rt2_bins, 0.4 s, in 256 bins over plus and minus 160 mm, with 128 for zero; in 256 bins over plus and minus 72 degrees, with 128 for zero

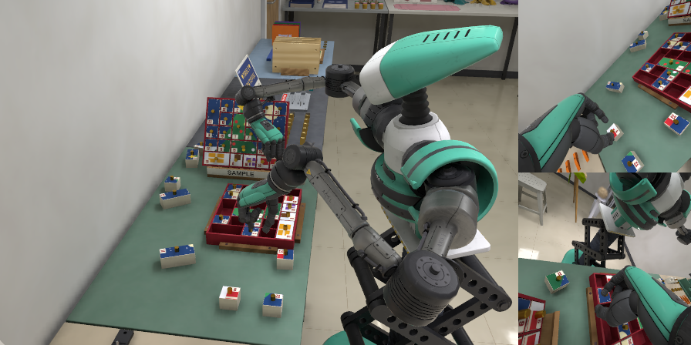R 362 -359 119, -1 0 -100, -67 74 1, 9, tips 15 30 124, 15 64 126, 7 44 74, -10 40 66, -21 39 59. L 452 137 198, -1 0 -100, -89 46 1, 10, tips 15 -29 124, 15 -65 126, 6 -44 74, -10 -40 66, -22 -39 60. Base. Camera 533 1078 826, -8 -88 -46, -100 9 0

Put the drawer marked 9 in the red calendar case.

0 128 128 128 128 128 128 230 128 128 128 128 128 128 128 128 128 128 128 128 128 128 128 171 146 62 128 128 174 230 128 128 128 128 128 128 128 128 128 128 128 128 128 128 128 128 128 128
